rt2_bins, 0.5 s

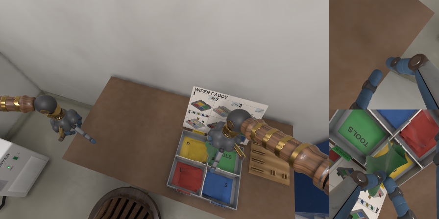R 576 -425 262, 0 0 -100, 0 100 0, 0, tips 0 -7 179, 124 0 174, 0 11 180, -124 0 174. L 456 333 168, 0 0 -100, -97 24 0, 16, tips 0 18 179, 146 0 158, 0 -18 179, -146 0 157. Base. Camera 257 -259 1090, 45 15 -88, 31 -95 0

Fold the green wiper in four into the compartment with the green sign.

0 134 71 126 128 128 128 255 128 128 128 128 128 128 128 128 128 128 128 128 128 128 128 128 128 128 234 128 128 128 128 128 128 128 128 128 128 128 128 128 128 128
